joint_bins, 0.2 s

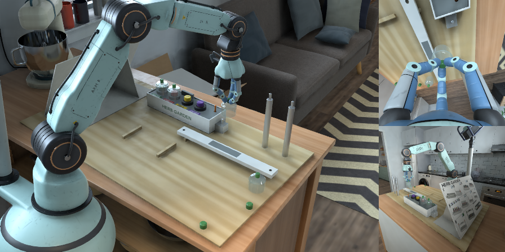R joints 20 25 78 2 69 28, 517 -188 189, 1 -1 -100, 66 -75 2, 9, tips 0 -11 146, 11 7 146, -11 7 146. Torso joints 280. Base. Camera -556 -840 889, 67 51 -54, 60 -80 0

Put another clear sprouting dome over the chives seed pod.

111 124 139 126 119 146 0 128 128 128 128 128 128 128 128 128 128 128 128 128
